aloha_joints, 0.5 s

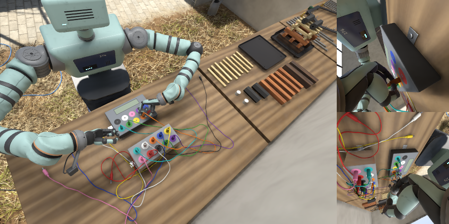R joints 97 64 -58 91 -61 71 -16, 581 -39 1032, 42 90 -10, -68 24 -69, 11, tips 14 23 90, 14 56 92, 5 36 62. L joints 70 79 -55 119 -51 48 31, 474 96 875, 52 -67 -53, 79 61 0, 0, tips 13 -31 89, 15 -49 92, 5 -38 53. Torso joints 119. Base. Camera 786 -38 1584, -35 33 -88, 47 87 14
[1.216, 1.374, -0.968, 2.081, -0.883, 0.832, 0.542, 0.00, 0.013, -0.031, 0.089, 0.015, -0.049, 0.092, 0.005, -0.038, 0.053, 1.701, 1.109, -1.008, 1.597, -1.059, 1.242, -0.276, 0.13, 0.014, 0.023, 0.090, 0.014, 0.056, 0.092, 0.005, 0.036, 0.062, 0.119, 0.000, 0.000, 0.000]

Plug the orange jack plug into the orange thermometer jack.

[1.216, 1.410, -0.945, 2.108, -0.866, 0.840, 0.547, 0.04, 0.013, -0.029, 0.089, 0.015, -0.050, 0.092, 0.005, -0.038, 0.052, 1.704, 1.112, -1.006, 1.603, -1.059, 1.241, -0.270, 0.13, 0.014, 0.023, 0.091, 0.014, 0.056, 0.092, 0.005, 0.036, 0.062, 0.119, 0.000, 0.000, 0.000]
